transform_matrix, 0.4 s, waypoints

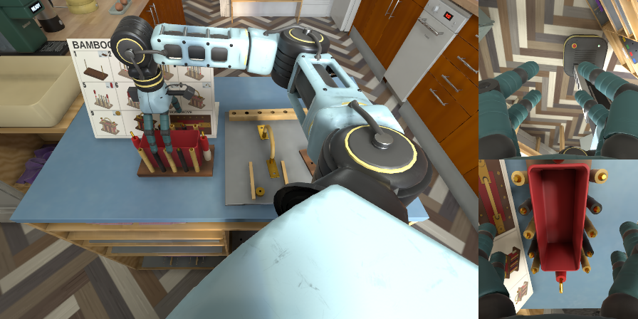R 499 -243 151, 0 0 -100, -63 77 0, 112, tips 18 -72 128, 19 71 128, -19 71 128, -19 -72 128. L 343 280 370, 0 0 -100, 0 -100 0, 40, tips 19 28 131, 19 -28 131, -19 -28 131, -19 28 131. Base. Head -51 54. Camera 100 -56 560, 37 -45 -81, -77 -63 0
right matrix: -0.774 -0.633 0.002 0.499 -0.633 0.774 0.002 -0.243 -0.003 0.000 -1.000 0.151; gripper: 0.112; thumb: 0.018 -0.072 0.128; index: 0.019 0.071 0.128; middle: -0.019 0.071 0.128; ring: -0.019 -0.072 0.128
left matrix: 1.000 0.002 0.000 0.343 0.002 -1.000 0.001 0.280 0.000 -0.001 -1.000 0.370; gripper: 0.040; thumb: 0.019 0.028 0.131; index: 0.019 -0.028 0.131; middle: -0.019 -0.028 0.131; ring: -0.019 0.028 0.131
base: 0.000 0.000 0.000
head: -0.883 0.944

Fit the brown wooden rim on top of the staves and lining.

right matrix: -0.773 -0.634 -0.002 0.456 -0.634 0.773 0.002 -0.343 0.001 0.003 -1.000 0.174; thumb: 0.018 -0.072 0.127; index: 0.019 0.073 0.127; middle: -0.019 0.072 0.127; ring: -0.019 -0.072 0.127
left matrix: 1.000 0.002 0.000 0.342 0.002 -1.000 0.002 0.280 0.000 -0.002 -1.000 0.370; index: 0.019 -0.028 0.132; middle: -0.019 -0.028 0.132; ring: -0.019 0.028 0.132
